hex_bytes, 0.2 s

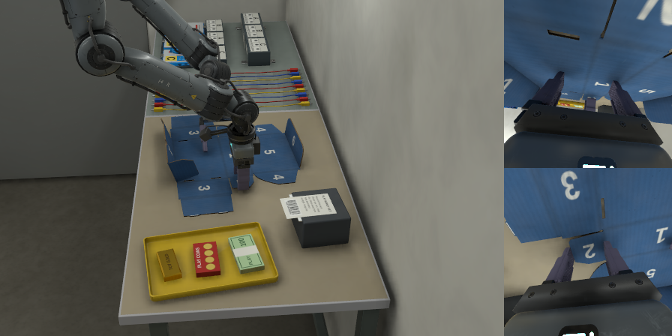R -28 890 1290, -1 100 6, -17 -6 98, 57. L -83 892 1447, 10 78 -62, 99 0 16, 84. Base. Camera 913, 0 56 83, 100 0 0

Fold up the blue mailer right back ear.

80386A71F8008008006B380080080080080080018B800800800
